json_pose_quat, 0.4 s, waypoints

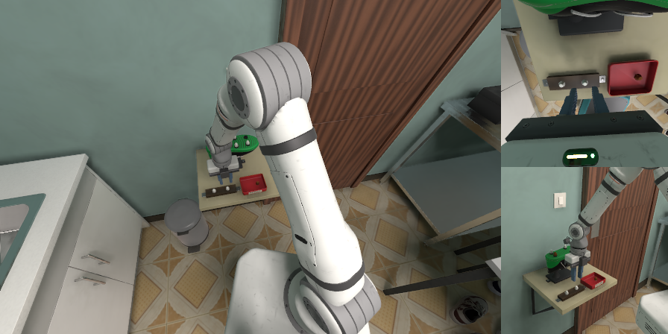R 426 328 80, 0 0 -100, 37 -93 0, 28. Camera -2 161 749, 60 9 -79, 15 -99 0
{"arm": {"position": [0.426, 0.328, 0.080], "rotation": [0.002, 0.982, 0.187, -0.002], "gripper": 0.028}}

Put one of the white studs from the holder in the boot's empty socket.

{"arm": {"position": [0.425, 0.327, 0.028], "rotation": [0.001, 0.984, 0.179, -0.002]}}
